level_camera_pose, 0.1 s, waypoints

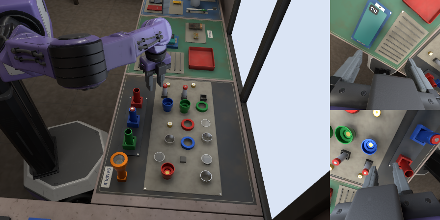R -10 606 650, 0 100 -1, -85 -1 -53, 34. L 5 491 1020, 0 100 0, 35 0 -94, 94. Base. Camera 722, 3 75 66, 100 -4 0
R498652412500600499415499447034 L501623505500600500535500406094 B500500500

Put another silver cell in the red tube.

R506654424501600500415501447034
